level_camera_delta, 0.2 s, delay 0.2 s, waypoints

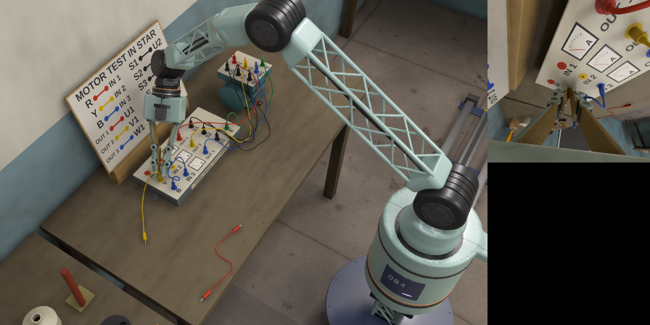R -277 1404 1081, -11 77 -64, 99 1 -16, 10. Base. Camera 2281, 0 78 62, 100 1 0

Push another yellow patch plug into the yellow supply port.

R500499500501500499513 B500500500
